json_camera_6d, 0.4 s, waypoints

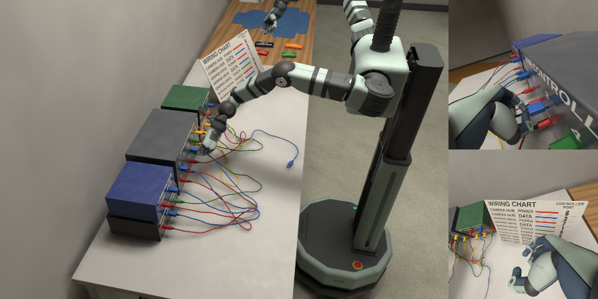R 202 -528 1718, -9 95 -30, -55 21 81, 14, tips 14 20 91, 14 58 91, 6 36 62, -8 34 55. L -100 13 1479, -53 60 60, 8 -67 74, 0, tips 12 -31 90, 16 -44 91, 6 -37 54, -8 -36 48. Base. Camera 1867, -1 -76 -65
{"right": {"position": [0.202, -0.528, 1.718], "rotation": [-0.832, -0.237, -0.501, -0.547, 0.205, 0.812], "gripper": 0.014, "thumb": [0.014, 0.020, 0.091], "index": [0.014, 0.058, 0.091], "middle": [0.006, 0.036, 0.062], "ring": [-0.008, 0.034, 0.055]}, "left": {"position": [-0.100, 0.013, 1.479], "rotation": [-0.846, -0.440, -0.302, 0.085, -0.670, 0.737], "gripper": 0.000, "thumb": [0.012, -0.031, 0.090], "index": [0.016, -0.044, 0.091], "middle": [0.006, -0.037, 0.054], "ring": [-0.008, -0.036, 0.048]}, "base": [0.000, 0.000, 0.000]}

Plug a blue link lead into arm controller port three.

{"right": {"position": [0.203, -0.528, 1.717], "rotation": [-0.832, -0.238, -0.501, -0.547, 0.204, 0.812], "gripper": 0.015, "thumb": [0.014, 0.020, 0.091], "index": [0.014, 0.059, 0.091], "middle": [0.006, 0.036, 0.062], "ring": [-0.008, 0.033, 0.055]}, "left": {"position": [-0.112, 0.007, 1.481], "rotation": [-0.833, -0.454, -0.317, 0.087, -0.673, 0.735], "gripper": 0.000, "thumb": [0.018, -0.052, 0.076], "index": [0.021, -0.025, 0.075], "middle": [0.006, -0.038, 0.052], "ring": [-0.008, -0.036, 0.047]}, "base": [0.000, 0.000, 0.001]}
